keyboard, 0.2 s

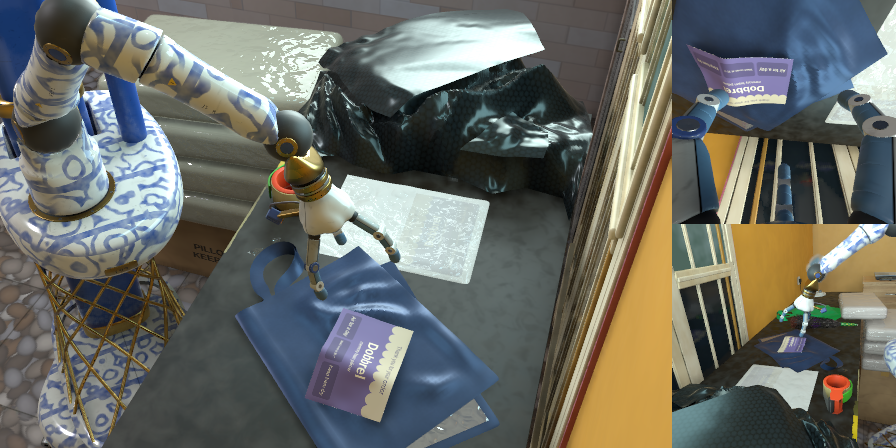R 5 918 856, 36 92 -13, 66 -15 74, 132, tips 0 -75 147, 64 37 147, -64 37 147. Camera 1071, -2 70 72, 100 2 0

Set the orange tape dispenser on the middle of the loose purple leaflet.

> a15 f6 w42 q4 j3 x4 thumb 0 2 0 index -2 -1 1 middle 2 -1 1
